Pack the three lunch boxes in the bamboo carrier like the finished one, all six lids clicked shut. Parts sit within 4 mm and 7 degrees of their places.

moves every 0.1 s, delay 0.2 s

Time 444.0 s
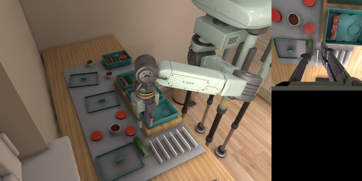C542 R504647369500600500588500548033e590610382

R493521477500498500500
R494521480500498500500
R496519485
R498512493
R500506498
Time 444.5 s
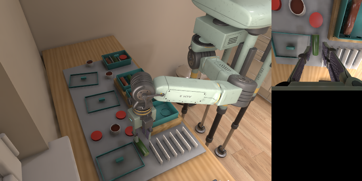C542 R501656360500600500586500551033e587616380

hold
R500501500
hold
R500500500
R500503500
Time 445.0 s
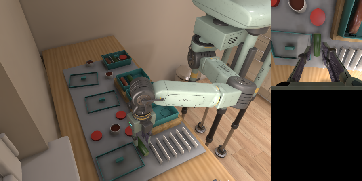C542 R501658359500600500586500551033e587617380

R500509499500501500500
R500515499
R500517500500501500500
R500515500
R500510500
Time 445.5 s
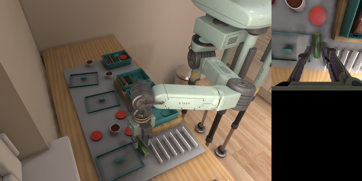C542 R501663359500600500587500550033e588619379

R500505500
R500502500
hold
R500500500500500500490
hold
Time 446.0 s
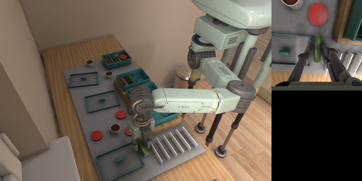C542 R501666359500600500587500550033e588621379

hold
hold
hold
hold
R500495500500500500497
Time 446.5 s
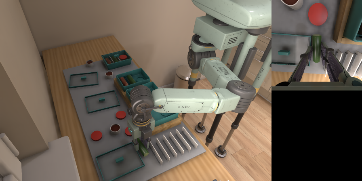C542 R501666359500600500587500550025e588621379

R500488500
R500478500
R501470500
R502465503
R503466506
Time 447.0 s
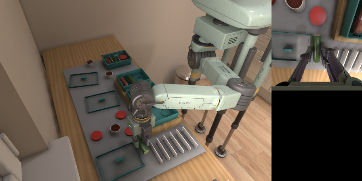C542 R502658359500600500587500550025e587616380

R507474515500501500500
R512483524500502500500
R518492534500502500500
R521498540500502500500
R523501544501503500500
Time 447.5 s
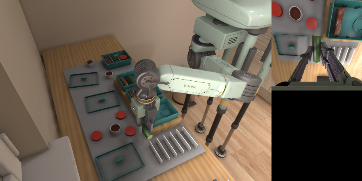C542 R507646369500600499588501548025e593610382

R523501545501503499500
R521503540501502499500
R518505535501502500500
R513505525501502500500
R508504515
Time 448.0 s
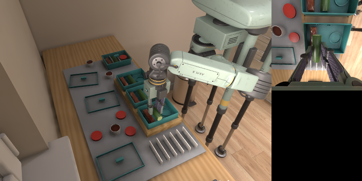C542 R519647392499600499590501543025e605610385

R503502508
hold
R500500500
hold
R500501500
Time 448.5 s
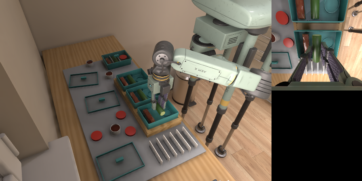C542 R520648395500600500590500543025e607611385

R500508499e503495503
R500515499e506489506
R500519499e505496503
R500519500e503505499
R500515500e502507498
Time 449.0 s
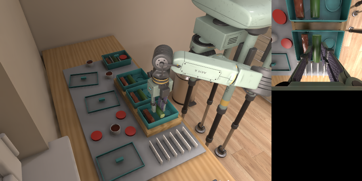C542 R520653395500600500590500543025e608609386

R500509500
R498506499
R496504498
R497503499
R499502500500500500512
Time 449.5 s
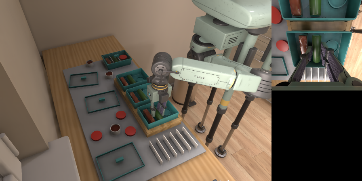C542 R519659394500600500590500543025e608611385

R499501500
hold
hold
hold
hold
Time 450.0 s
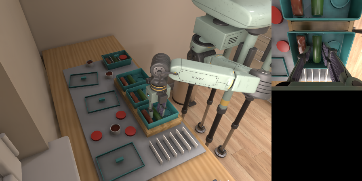C542 R518659394500600500590500543037e608611385

R501495500
R501488500
R500480500
R499475500500500500478
R500480500
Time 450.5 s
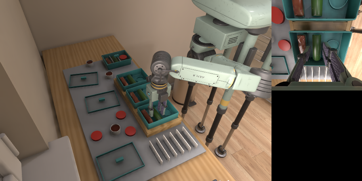C542 R519653394500600500590500543037e607609386

R500488500
hold
R500499500
R500500499
R500500496
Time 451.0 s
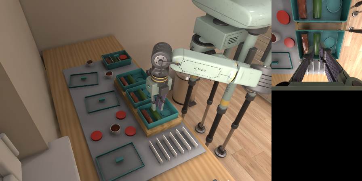C542 R519648394500600500590500543015e607607386

R499500488
R498500478
R497500465
R497500455
R497500450
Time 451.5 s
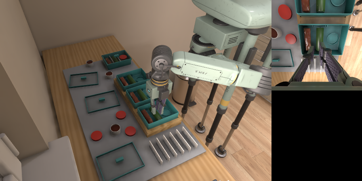C542 R518648385500600500590500543015e606608386

R496501449
R496506450
R496512453
R497518463
R498521477
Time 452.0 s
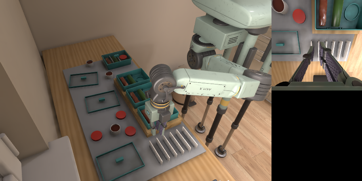C542 R516651359500600501590500543015e600612383

R499518488
R500512495
hold
hold
hold
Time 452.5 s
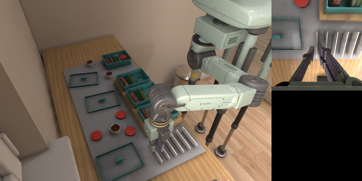C542 R516658352500600500590500543015e599616381

R500507500
R500513500
R500513500
R500508500500501500500
hold
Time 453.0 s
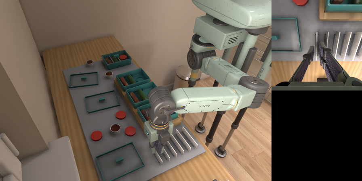C542 R516662352500600500590500543015e600618381

hold
R500500500500500500485
hold
hold
hold
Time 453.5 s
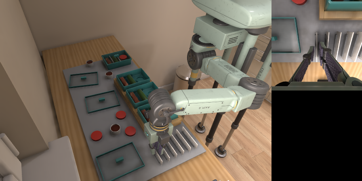C542 R516663352500600500591500542006e600618381

hold
hold
hold
hold
hold
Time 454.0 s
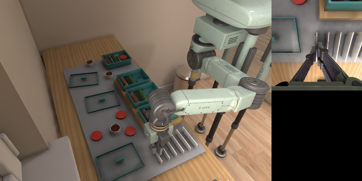C542 R516663352500600500591500542002e600618381

hold
R500495500
R500488500
R500477500
R500468501
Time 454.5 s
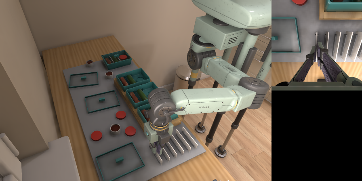C542 R516661352500600500591500542002e599617381

R500464502
R500466504
R499475513
R499485524
R498494536
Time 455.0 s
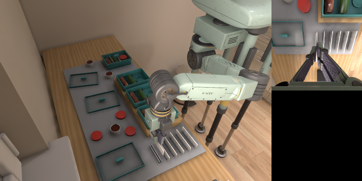C542 R515644356500600499591500542002e597609383

R498498545
R498500550
R498501551501499500500
R498503547e503493504
R498505542
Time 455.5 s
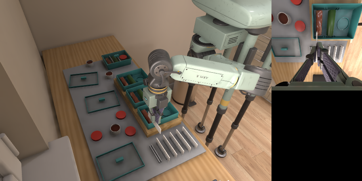C542 R514643378500600499590501543002e601606385

R499505529
R499504518
R499503508
hold
R500500500
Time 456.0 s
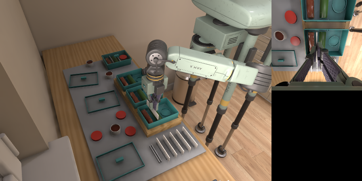C542 R514645392500600500590500543002e602604386

hold
R500500500
R500502500
R499504500
R499505500
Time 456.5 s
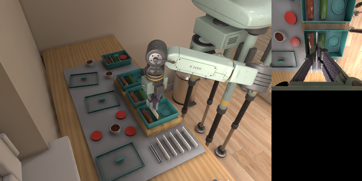C542 R514645392500600500590500543002e602605386

R500505500
R500505500
R500505500
R500506500
R500506500
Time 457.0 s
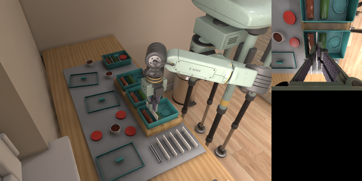C542 R514648392500600500590500543002e602606385

R500506500
R500505500
R500506500
R500506500
R500506500
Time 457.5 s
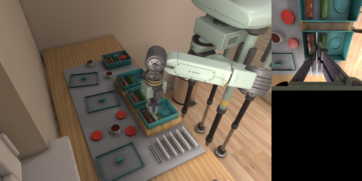C542 R514651392500600500590500543002e602607385

R500505500
R500505500
R500506500
R500505500
R500503500500500500510
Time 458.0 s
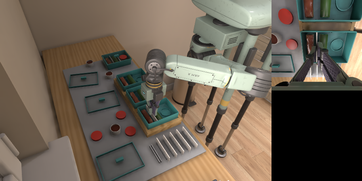C542 R514655392500600500590500543002e602609385

R500502500
hold
hold
hold
R500500500500500500492
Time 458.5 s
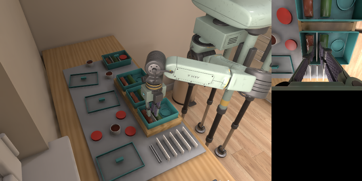C542 R514655392500600500590500543016e603609384

hold
hold
hold
hold
hold
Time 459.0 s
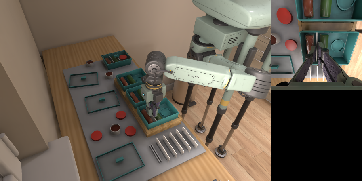C542 R514655392500600500590500543006e603609384

hold
R500495500
R500489500500500500509
R500485500
R500484500
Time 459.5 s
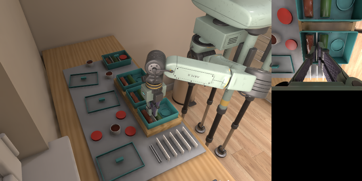C542 R514653392500600500590500543006e602608385

R500489500
R500495500
hold
R500500499
R502500494
